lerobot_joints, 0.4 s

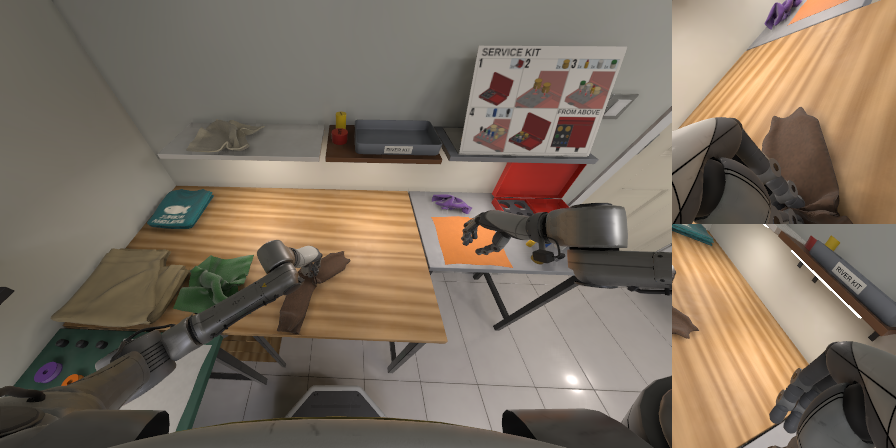R joints 71 102 -111 130 19 -13 65, 495 -378 243, 8 5 -100, 86 50 9, 20, tips 16 32 134, 25 68 135, 6 69 136, -11 70 131. L joints 19 29 -49 108 22 -60 19, 540 81 21, 0 0 -100, -76 65 0, 0, tips 17 -39 134, 25 -54 136, 7 -54 136, -11 -51 131. Torso joints 820. Base. Head 0 48. Camera 133 -2 737, 67 0 -75, 0 -100 0
{"right_j1.pos": 71.0, "right_j2.pos": 101.7, "right_j3.pos": -111.1, "right_j4.pos": 130.0, "right_j5.pos": 19.3, "right_j6.pos": -12.7, "right_j7.pos": 65.2, "right_grip.pos": 19, "right_thumb_x.pos": 15.6, "right_thumb_y.pos": 32.4, "right_thumb_z.pos": 134.4, "right_index_x.pos": 24.5, "right_index_y.pos": 68.2, "right_index_z.pos": 134.8, "right_middle_x.pos": 6.4, "right_middle_y.pos": 69.2, "right_middle_z.pos": 135.5, "right_ring_x.pos": -11.4, "right_ring_y.pos": 69.7, "right_ring_z.pos": 131.0, "left_j1.pos": 18.9, "left_j2.pos": 29.4, "left_j3.pos": -49.4, "left_j4.pos": 107.5, "left_j5.pos": 22.2, "left_j6.pos": -59.8, "left_j7.pos": 18.7, "left_grip.pos": 0, "left_thumb_x.pos": 16.7, "left_thumb_y.pos": -39.3, "left_thumb_z.pos": 134.3, "left_index_x.pos": 25.1, "left_index_y.pos": -54.1, "left_index_z.pos": 135.7, "left_middle_x.pos": 7.4, "left_middle_y.pos": -53.8, "left_middle_z.pos": 136.2, "left_ring_x.pos": -11.1, "left_ring_y.pos": -51.4, "left_ring_z.pos": 131.0, "t1.pos": 819.8, "forward.pos": 0.0, "left.pos": 0.0, "turn_left.pos": 0.0, "pan.pos": -0.1, "tilt.pos": 48.1}

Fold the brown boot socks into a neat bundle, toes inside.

{"right_j1.pos": 71.0, "right_j2.pos": 101.7, "right_j3.pos": -111.1, "right_j4.pos": 130.1, "right_j5.pos": 19.3, "right_j6.pos": -12.7, "right_j7.pos": 65.2, "right_grip.pos": 19, "right_thumb_x.pos": 15.4, "right_thumb_y.pos": 32.0, "right_thumb_z.pos": 134.6, "right_index_x.pos": 24.5, "right_index_y.pos": 68.2, "right_index_z.pos": 134.8, "right_middle_x.pos": 6.1, "right_middle_y.pos": 70.0, "right_middle_z.pos": 135.3, "right_ring_x.pos": -11.4, "right_ring_y.pos": 69.7, "right_ring_z.pos": 131.0, "left_j1.pos": 19.5, "left_j2.pos": 30.1, "left_j3.pos": -48.8, "left_j4.pos": 110.2, "left_j5.pos": 23.0, "left_j6.pos": -62.2, "left_j7.pos": 19.4, "left_grip.pos": 0, "left_thumb_x.pos": 22.6, "left_thumb_y.pos": -83.9, "left_thumb_z.pos": 109.4, "left_index_x.pos": 18.0, "left_index_y.pos": -28.0, "left_index_z.pos": 121.7, "left_middle_x.pos": 4.7, "left_middle_y.pos": -37.8, "left_middle_z.pos": 127.0, "left_ring_x.pos": -11.1, "left_ring_y.pos": -52.0, "left_ring_z.pos": 130.9, "t1.pos": 819.7, "forward.pos": 0.0, "left.pos": -0.1, "turn_left.pos": 0.0, "pan.pos": 0.0, "tilt.pos": 48.0}
